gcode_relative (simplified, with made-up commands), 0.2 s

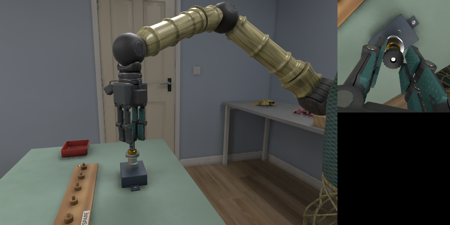R 865 -133 135, 0 -1 -100, -84 -54 0, 31. Camera 931 462 313, -28 -94 -19, -96 28 0

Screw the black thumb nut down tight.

G91 G1 X0.3 Y0.0 Z-0.3 A0.0 B0.1 C23.0 S37.7
